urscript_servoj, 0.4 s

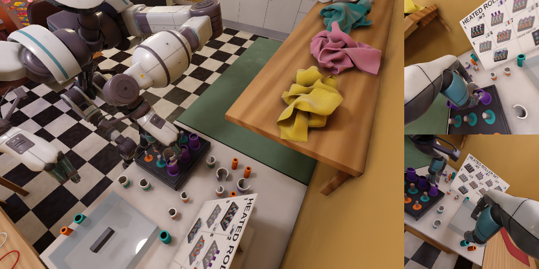R joints 73 125 -35 137 94 -42 34, 489 -457 243, 1 -1 -100, 100 0 1, 29, tips 21 24 153, 22 91 155, 9 55 92. L joints 135 5 -93 104 63 -96 106, 662 -229 166, 1 0 -100, -99 -15 -1, 23, tips 22 -28 153, 22 -88 154, 9 -54 79. Torso joints 291. Base. Camera 960 -480 722, -33 53 -78, 87 50 -3
servoj([1.2733, 2.1879, -0.6102, 2.3976, 1.6380, -0.7365, 0.5943]) # right
rq_move(194) # right
set_thumb([0.021, 0.024, 0.153]) # right
set_index([0.022, 0.091, 0.155]) # right
set_middle([0.009, 0.055, 0.092]) # right
servoj([2.3611, 0.0837, -1.6257, 1.8075, 1.1003, -1.6826, 1.8510]) # left
rq_move(206) # left
set_thumb([0.022, -0.028, 0.153]) # left
set_index([0.022, -0.088, 0.154]) # left
set_middle([0.009, -0.054, 0.079]) # left
set_torso([0.291])
set_base([0.000, 0.000, 0.0000])

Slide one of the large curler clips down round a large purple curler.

servoj([1.2722, 2.1872, -0.6108, 2.3983, 1.6356, -0.7359, 0.5961]) # right
rq_move(193) # right
set_thumb([0.022, 0.024, 0.153]) # right
set_index([0.022, 0.092, 0.154]) # right
set_middle([0.009, 0.055, 0.093]) # right
servoj([2.3561, 0.0795, -1.6300, 1.8047, 1.1003, -1.6873, 1.8531]) # left
rq_move(238) # left
set_thumb([0.022, -0.039, 0.151]) # left
set_index([0.024, -0.077, 0.152]) # left
set_middle([0.009, -0.055, 0.079]) # left
set_base([0.000, 0.000, -0.0002])
